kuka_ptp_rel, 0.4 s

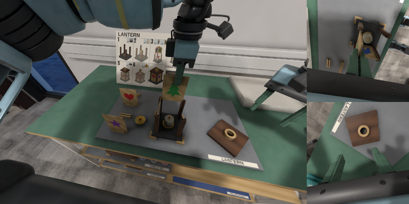R joints 145 58 -92 114 -72 101 -80, 454 -282 177, 0 0 -100, 68 73 0, 60. L joints 149 7 -92 78 -66 96 -19, 505 -16 223, 1 0 -100, -100 2 -1, 2. Torso joints 310. Base. Head 10 46. Camera 223 14 411, 68 12 -73, 17 -99 0

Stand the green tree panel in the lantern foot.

L: PTP_REL {A1 -3.33, A2 0.87, A3 -1.72, A4 3.66, A5 -2.78, A6 -3.65, A7 1.68}
L: GRIP(0.0)
